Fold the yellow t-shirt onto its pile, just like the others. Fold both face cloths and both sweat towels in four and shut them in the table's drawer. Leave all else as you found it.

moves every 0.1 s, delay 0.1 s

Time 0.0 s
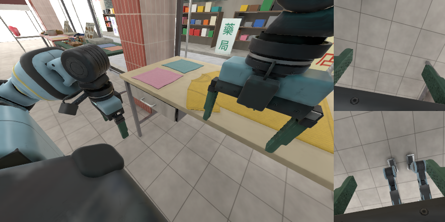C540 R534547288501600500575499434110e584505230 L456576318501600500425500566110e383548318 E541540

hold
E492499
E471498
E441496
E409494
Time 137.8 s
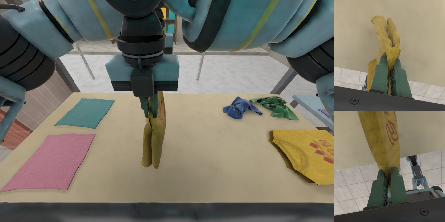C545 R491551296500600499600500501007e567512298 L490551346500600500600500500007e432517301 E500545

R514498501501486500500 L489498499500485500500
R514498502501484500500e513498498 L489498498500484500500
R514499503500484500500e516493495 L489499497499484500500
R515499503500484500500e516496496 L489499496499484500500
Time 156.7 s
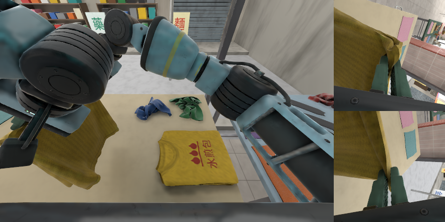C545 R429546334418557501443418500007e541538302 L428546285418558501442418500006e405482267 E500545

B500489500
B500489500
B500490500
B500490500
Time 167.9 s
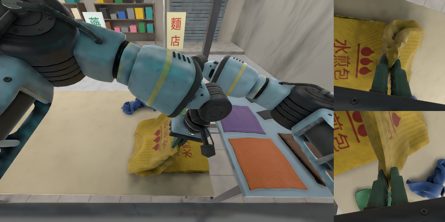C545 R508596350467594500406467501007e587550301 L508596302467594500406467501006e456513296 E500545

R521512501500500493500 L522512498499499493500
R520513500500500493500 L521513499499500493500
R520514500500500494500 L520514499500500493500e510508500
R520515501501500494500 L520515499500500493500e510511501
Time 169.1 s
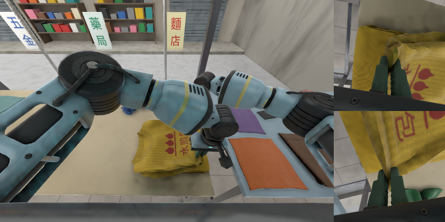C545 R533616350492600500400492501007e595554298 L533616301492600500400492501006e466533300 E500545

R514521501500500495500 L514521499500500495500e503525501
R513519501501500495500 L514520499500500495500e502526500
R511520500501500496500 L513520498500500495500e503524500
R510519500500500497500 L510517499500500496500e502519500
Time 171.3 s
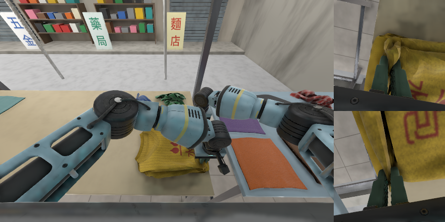C545 R542634351501600501400501501007e594561297 L541634303501600500400501501006e469553299 E500545

hold
hold
R499501501500500500540 L500502499499500500540
R499502501500500500540 L500502498499501500540
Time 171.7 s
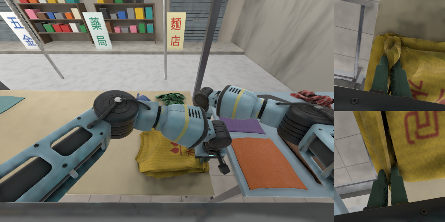C545 R542634351501600500400501501007e595561297 L541634303501600500400501501008e469552299 E500545

R499502500500500500540 L501501498499501500535
R500500499 L502500499500500499500
R500499499500500499500
R500499500 Le498505500
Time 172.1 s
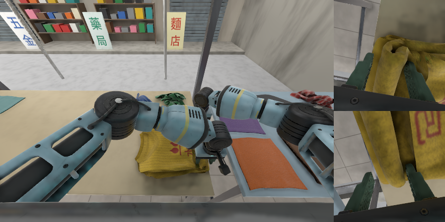C545 R542634351501600500400501501050e594561297 L542634302501600500400501501050e469553299 E500545

R500500500 L500500500
hold
hold
hold
R500490500 L502489500500500499500
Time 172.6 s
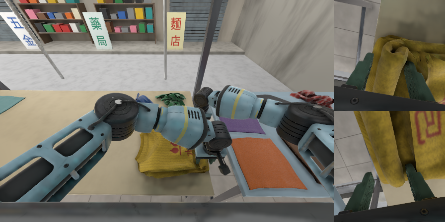C545 R542634351502600500400502501050e594561297 L542634302501600500400501501050e469554299 E500545

R501479500500500499500 L503478500500500498500
R503470500500500498500 L503470501500500498500
R505468499499500497500 L500468501500499498500
R506471499499502499500 L494471502
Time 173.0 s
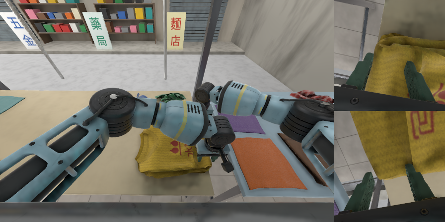C545 R543625351504600500400504501050e596556298 L543624302504600500400504501050e466548301 E500545

R507478498500504501500 L485478503500500500500
R509484497500505501500 L474482503500500501500e476483507
R511485496500505501500 L464483504500500502500e468482508
R512486496500504501500 L456486505e461485508
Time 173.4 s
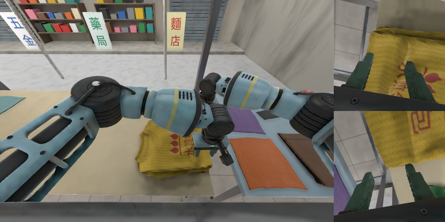C545 R546616350503600500400503506050e599553296 L537616303504600500400504500050e459543303 E500545

R513489495500504501500 L451488505500500502500e455487506
R513490495500505502500 L449489505e453488503
R514490494500505502500 L449491505500501502500e453489500
R514492493500506501500 L451495505e456493498
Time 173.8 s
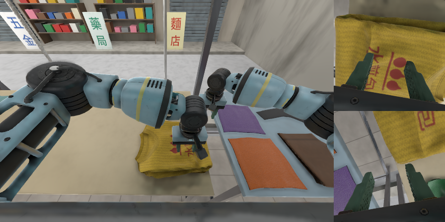C545 R553610348501600500401501514050e607550292 L514609305502600500400502500050e435536305 E500545

R513491494500507501500 L454496506499502502500e458494496
R513492493500510501500e513494492 L457496506500505501500
R514491492500513500500 L459497505500508501500
R514492491499515500500 L459498505500509501500
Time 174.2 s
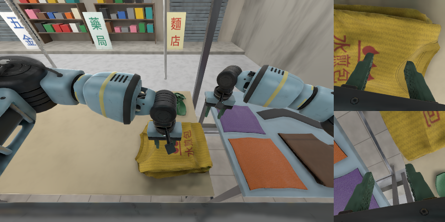C545 R558606345500600500404500527050e613547288 L494607307501600500400501506050e417534302 E500545

R513493490499515500500 L459498506500509500500
R514493490500515500500 L460498506500509500500
R514492489500514500500 L460498506500508501500e465497484
R514493487500514500500 L459499506500508501500e466497482
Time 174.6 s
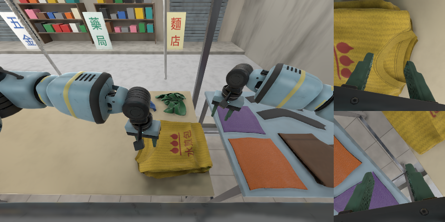C545 R564603341500600500411500546050e617547285 L478606310501600500402501518050e404534298 E500545

R514494486500515500500 L459499506500509500500e466501480
R515495486499515500500 L459499506499509500500e468502479
R515494485499515500500 L458498506500509500500e469501477
R515494484500515500500 L458499507500509500500e471501476
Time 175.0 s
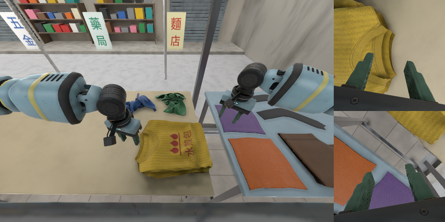C545 R571600335499600500425500566050e625545277 L458606313500600500406501533050e385534287 E500545

R515496484500514500500 L459500506500508501500
R516495484500514500500 L459499507500508501500
R515498483499514500500 L460500507500509500500
R512498486500512500500 L467500506500507500500
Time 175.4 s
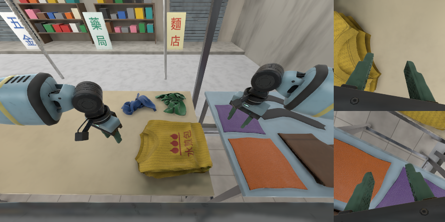C545 R577598328499600500439499580050e630545271 L442605315500600500410500543050e376535279 E500545

R509499490500508500500 L476500504500505500500
R505500495499504500500 L488500502
L496500501
R500500500
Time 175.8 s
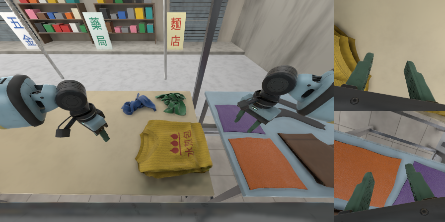C545 R581598324499600500450500587050e633545266 L431605317501600500414501551050e370537272 E500545

hold
L501500499500500501510
L506501492500498501500
L513503484500495500500
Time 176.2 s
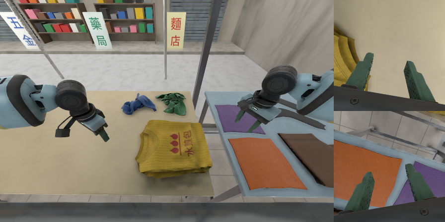C545 R581598324499600500450500587050e633545266 L431605317500600500413500550060e370537272 E500545

L521506476500493500500e504497505
L526508469500491500500
L529509468500490500500
L531510470500489500500
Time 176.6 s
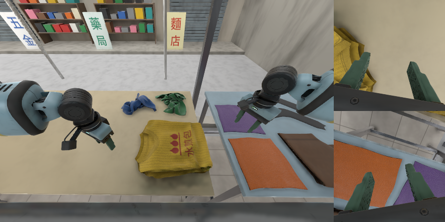C545 R581598324499600500450500587050e633545266 L439608307500600500409500541060e372536274 E500545

L532511472500489500500
L532511474500490500500
L533512477500490500500
L534512480501490500500e531505527
